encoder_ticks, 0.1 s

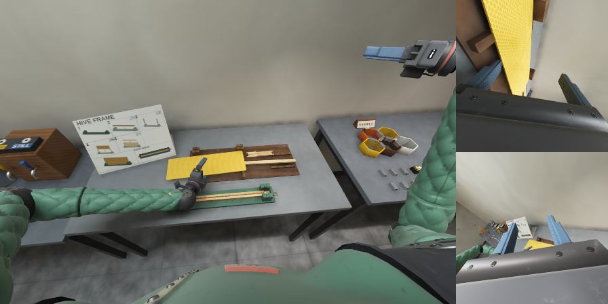R joints 11 40 39 135 -88 78 11, 556 -456 628, 76 63 -17, 54 -76 -36, 57. L joints 53 41 -106 115 -38 -58 15, 647 31 69, 87 -41 -29, 27 -13 96, 110. Torso joints 880. Head -9 50. Camera 137 -14 808, 63 -10 -77, -15 -99 0
2168,2504,2493,3580,1043,2933,2175,57,2654,2515,837,3353,1615,1386,2214,110,880,1949,2617

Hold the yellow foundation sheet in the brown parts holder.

2168,2504,2493,3580,1043,2933,2175,57,2654,2515,837,3353,1615,1385,2214,110,880,1948,2617
